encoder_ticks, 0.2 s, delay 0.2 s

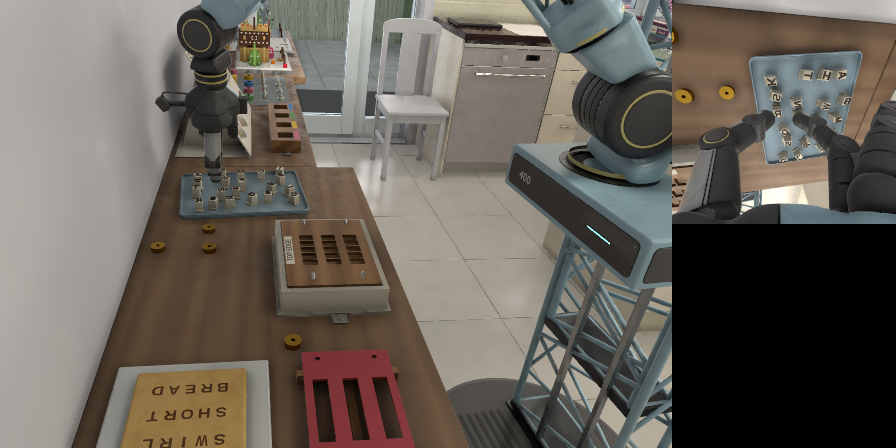R joints 11 42 -18 95 5 42 68, 706 -327 101, -1 -15 -99, -11 -98 15, 23, tips 0 -25 175, 30 122 159, 0 22 178, -30 122 159. Torso joints 531. Base. Camera 728 715 545, -23 -84 -48, -97 23 7
2175,2522,1846,3131,2110,2525,2820,23,0,-25,175,30,122,159,0,22,178,-30,122,159,531,0,0,2048

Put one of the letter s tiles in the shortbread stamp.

2146,2569,1820,3097,2125,2535,2966,23,0,-25,176,30,125,156,0,22,178,-30,125,156,531,0,0,2048
